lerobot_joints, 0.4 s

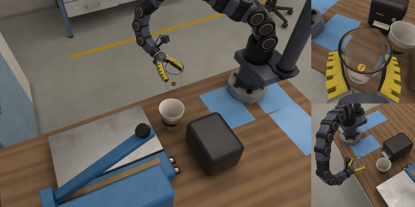R joints 20 23 18 17 10 34 21, 301 -97 882, -32 85 -42, 94 35 0, 62. Camera 641 561 1597, -24 -59 -77, -92 40 -2
{"j1.pos": 19.7, "j2.pos": 22.5, "j3.pos": 17.6, "j4.pos": 16.8, "j5.pos": 9.8, "j6.pos": 34.3, "j7.pos": 21.2, "grip.pos": 70}

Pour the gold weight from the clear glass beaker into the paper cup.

{"j1.pos": 20.2, "j2.pos": 21.4, "j3.pos": 18.3, "j4.pos": 17.3, "j5.pos": 10.3, "j6.pos": 34.2, "j7.pos": 24.2, "grip.pos": 49}
